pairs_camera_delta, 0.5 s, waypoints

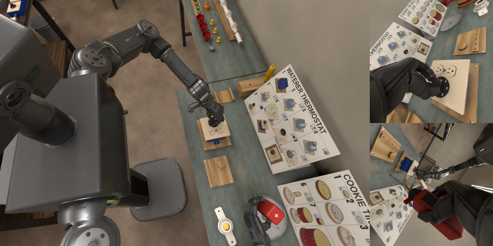R 250 260 594, 67 -56 49, -73 -61 31, 36, tips 20 12 104, 18 62 107, 3 59 107, -10 56 102, -24 83 88. L 141 -15 904, 7 40 91, -86 -44 25, 22, tips 13 -21 104, 19 -55 105, 5 -56 105, -8 -34 50, -16 -29 51. Base. Camera 953, -6 -40 -92

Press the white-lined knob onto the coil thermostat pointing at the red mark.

R: position x=+0 y=+0 z=-1 rotation rx=-0.1 ry=+0.0 rz=+0.0 grip=-15 thumb thumb_x=-3 thumb_y=+25 thumb_z=-6 index index_x=+0 index_y=-12 index_z=-2 middle middle_x=+0 middle_y=-9 middle_z=-3 ring ring_x=-1 ring_y=-4 ring_z=-1 little little_x=+0 little_y=+0 little_z=+0 | L: position x=-1 y=-3 z=-6 rotation rx=+0.3 ry=-0.5 rz=+0.3 grip=-14 thumb thumb_x=+2 thumb_y=-24 thumb_z=-9 index index_x=-1 index_y=+12 index_z=-4 middle middle_x=+0 middle_y=+12 middle_z=-5 ring ring_x=+0 ring_y=+0 ring_z=+0 little little_x=+1 little_y=+0 little_z=+0 | base forward=+0 left=+0 turn_left=+0.0
